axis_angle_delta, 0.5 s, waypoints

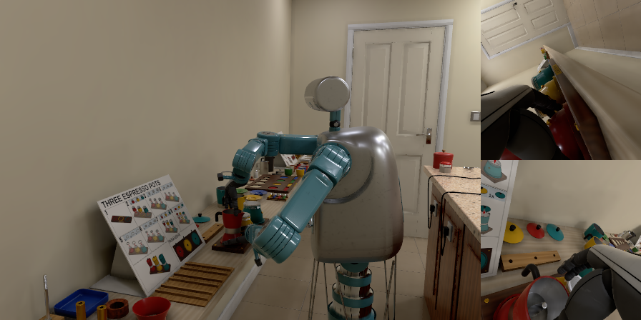R 440 78 147, 0 0 -100, 55 -83 0, 86, tips 15 -4 125, 24 97 126, 7 97 125. L 432 86 40, 91 -23 -34, 21 97 -9, 96, tips 15 10 124, 23 -105 124, 6 -103 126. Base. Camera -18 1403 551, 30 -94 -16, -95 -31 0

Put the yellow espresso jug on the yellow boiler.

right position: 1.8 -5.9 2.2; rotation: 0.00 -0.01 1.00 14.8; gripper: 9.6; thumb: 0.0 -0.5 0.0; index: 0.0 0.5 0.0; middle: 0.0 0.6 0.0
left position: -5.8 0.4 2.1; rotation: 0.44 -0.14 -0.89 11.8; thumb: 0.0 0.2 -0.1; index: 0.0 0.0 0.0; middle: 0.0 -0.3 -0.1
base: 0.0 0.0 0.0
